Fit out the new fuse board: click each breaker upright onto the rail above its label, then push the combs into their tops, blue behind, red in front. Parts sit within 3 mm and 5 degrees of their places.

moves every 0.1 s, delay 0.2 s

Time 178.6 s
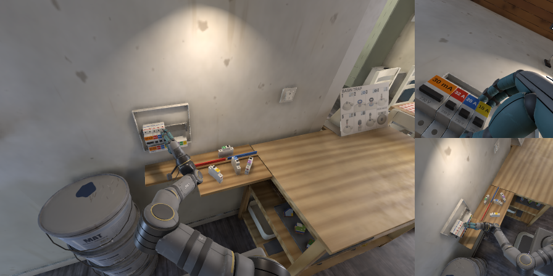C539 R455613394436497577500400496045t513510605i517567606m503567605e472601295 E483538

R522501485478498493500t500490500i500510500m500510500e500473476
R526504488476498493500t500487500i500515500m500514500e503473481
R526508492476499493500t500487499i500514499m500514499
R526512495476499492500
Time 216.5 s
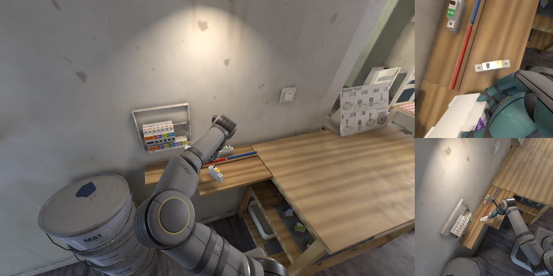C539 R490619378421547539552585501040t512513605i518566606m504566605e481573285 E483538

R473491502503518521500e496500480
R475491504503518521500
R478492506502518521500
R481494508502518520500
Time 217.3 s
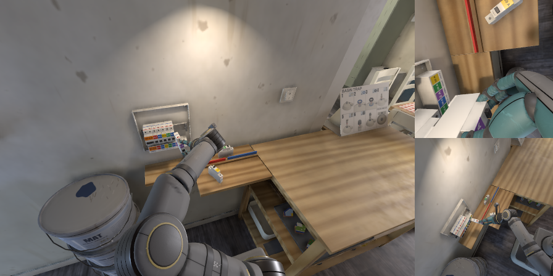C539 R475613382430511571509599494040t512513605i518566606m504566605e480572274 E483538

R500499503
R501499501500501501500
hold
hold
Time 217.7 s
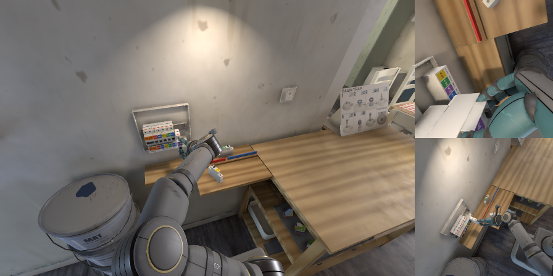C539 R474613383434505575501600495040t512513605i518566606m504566605e480572274 E483538

R498500513501501500500e497505509
R494499525502501500500e496507519
R491500535e496509527
R489500537502501500500e498509529
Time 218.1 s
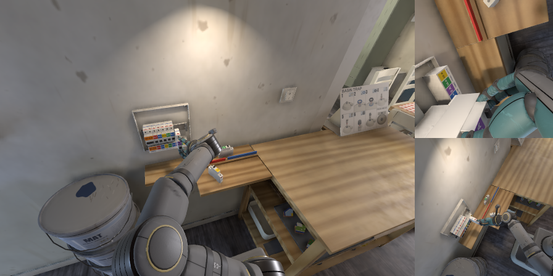C539 R473613386434504575502600495040t512513605i518566606m504566605e480573276 E483538

R489500533e499509527
R490499527e500508523
R491499521500500501500e500507518
R492499517499500503500
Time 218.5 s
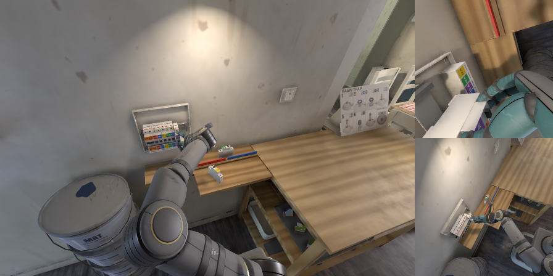C539 R470613396435503576502600497040t512513605i518566606m504566605e479576284 E483538

R494499514498500504500
R494499513497500506500
R493499513497500505500
R492499514
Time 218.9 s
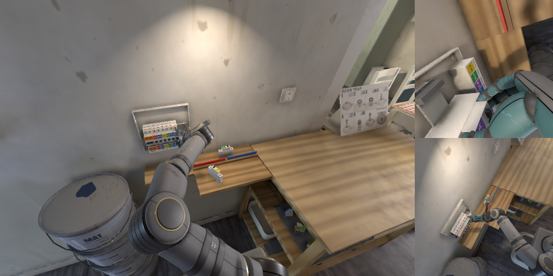C538 R468613401435503576498600494040t510514604i517566605m504567605e479577289 E483538

R491500514501499503500
R492500512505500503500
R493500509505500501500
R496500504504500498500
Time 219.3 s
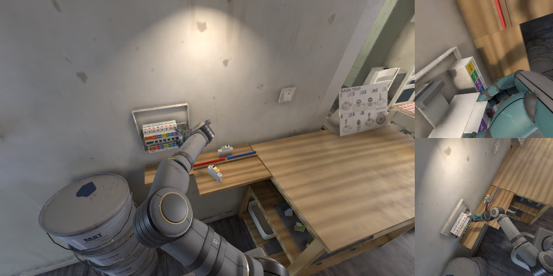C538 R468613402435501576495600494040t508514604i517566605m503567605e480577292 E483538

R498499500503500496500
R501499496502499495500
R501499495
hold
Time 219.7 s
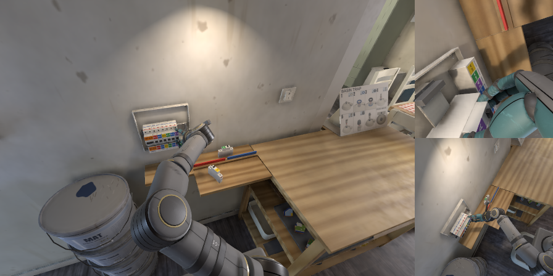C539 R469613400435503576500600496040t511513605i517565605m503567605e480576288 E483538

R502500497501500499500
hold
hold
hold
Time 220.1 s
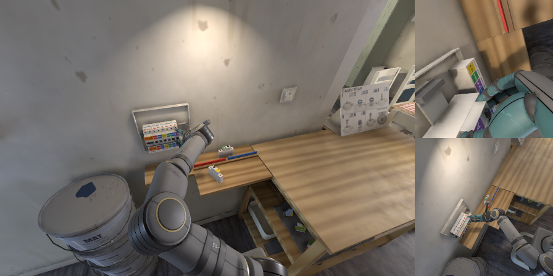C539 R469613399435503576501600497040t512513605i518565606m504566605e480576286 E483538

R501500499t500507499i500495499m500497499
Rt499500500i500501500m500501500
R502500498t500499500
R503499496500499499500t500499500i500502500m500502500e498502497
R508498492500497493500t500498500i500502500m500502500e497502496
R515496489500494485500t500498500i500503500m500503500e497502495
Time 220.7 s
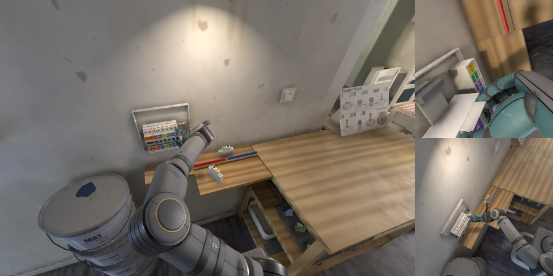C539 R469613399435503576501600497044t512511605i518567606m504568605e480576286 E483538

R523495490500491479500t500492500i500507500m500507500e499501498
R530494492500490476500t500494500m500505500e500501503
R537494497500490475500e502502509
R541495501500490475500m500501500e502503513
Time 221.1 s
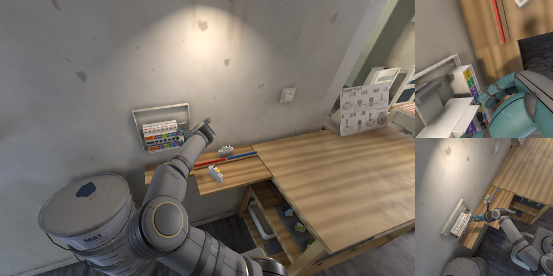C539 R473612396431513571516599498053t512506605i518572606m504573605e479576286 E483538

R543498505500490475500
R544501508500490475500
R544505510500491474500
R543508512501491474500
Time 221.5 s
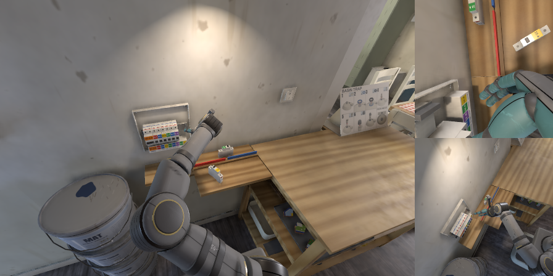C539 R485612396430532564542591501058t512504605i518575605m504574605e480577290 E483538

R542513513501491474500e501514522
R540516515501491474500
R538519516500492474500
R536522517500492474500
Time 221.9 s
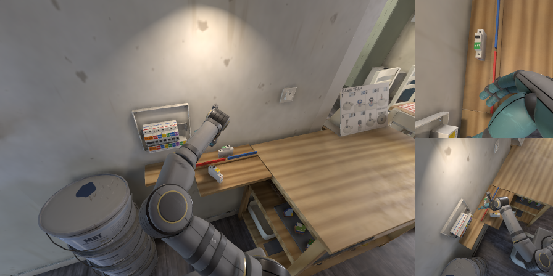C539 R500616400436552557567574508058t512504605i518575605m504574605e481581297 E483538

R534525518500493474500
R533526519501493474500
R531527520501493474500e497529518
R530528520501493474500
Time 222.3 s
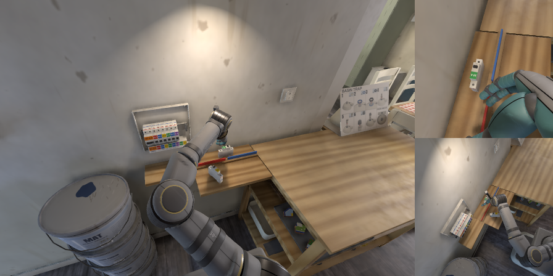C539 R511623405449568552584552515058t512504605i518575605m504574605e481587303 E483538

R528527520500494473500
R527527520500494473500
R524525519500494473500
R521523518500494473500
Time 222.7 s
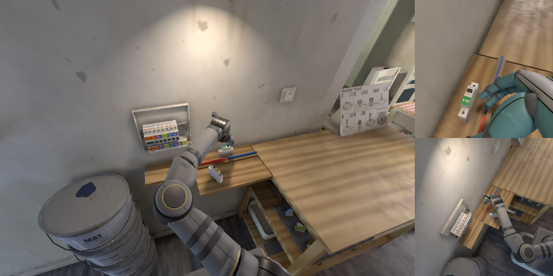C539 R519631410463579549593530521058t512504605i518575605m504574605e480596308 E483538

R515520516500494473500
R511517513499495475500
R506512509499496482500
R503507505500498489500
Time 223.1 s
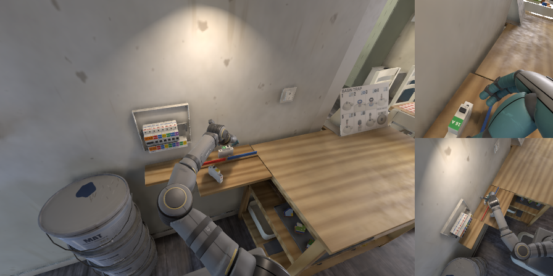C539 R526639415485587547596502527058t512504605i518575605m504574605e480606311 E483538

hold
hold
hold
R501499500
